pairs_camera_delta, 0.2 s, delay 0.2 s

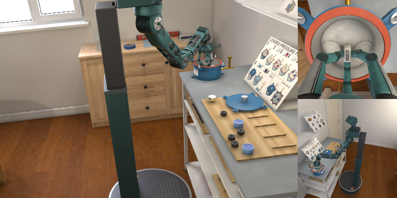R 373 -225 1964, 10 89 45, -40 45 -80, 15, tips 0 -16 151, 14 8 152, -13 8 152. Base. Camera 782, -8 -89 -45

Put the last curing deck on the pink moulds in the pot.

position x=+0 y=-3 z=-1 rotation rx=-0.1 ry=+0.0 rz=+0.1 grip=+4 thumb thumb_x=+0 thumb_y=-3 thumb_z=+0 index index_x=+2 index_y=+2 index_z=+1 middle middle_x=-3 middle_y=+1 middle_z=+0 | base forward=+0 left=+0 turn_left=+0.0
